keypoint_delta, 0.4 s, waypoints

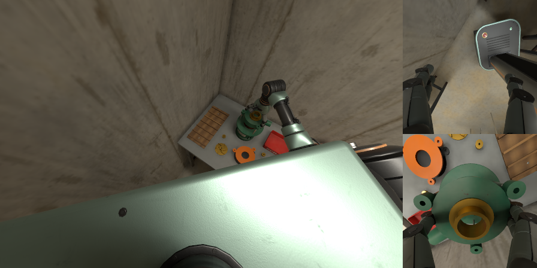R 314 674 431, 0 100 0, -46 0 89, 112, tips 0 -64 146, 12 66 147, -12 66 147. L -273 813 -107, 0 100 0, 100 0 -4, 126, tips 0 75 146, 12 -74 147, -12 -74 147. Base. Camera 866, 0 90 44, 100 0 0

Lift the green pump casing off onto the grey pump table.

R493460460494500514507500488t500550497i500456500m500456501 L500500500t500500500i500500500m500500500 B500500500
